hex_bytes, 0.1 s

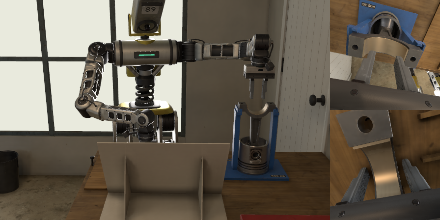R -78 713 1487, 0 100 -1, 2 1 100, 59. L 362 412 1487, 0 100 0, -100 0 2, 34. Base. Camera 737, 0 30 95, 100 0 0

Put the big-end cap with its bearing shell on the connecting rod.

800800800800800800B60800800800800800800B0C800800800
